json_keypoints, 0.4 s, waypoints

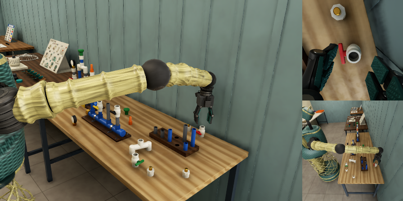R 951 -515 106, 0 1 -100, 71 -70 -1, 61. Base. Camera -257 -1084 720, 74 57 -36, 62 -78 3
{"arm": {"points": [951.2, -515.6, 225.7, 922.1, -486.6, 105.9, 979.2, -543.3, 105.4]}, "base": [0.0, 0.0, 0.000]}

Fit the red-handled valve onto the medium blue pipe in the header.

{"arm": {"points": [951.7, -515.9, 221.8, 923.4, -487.5, 101.8, 980.6, -544.3, 101.9]}, "base": [0.1, 0.0, 0.000]}
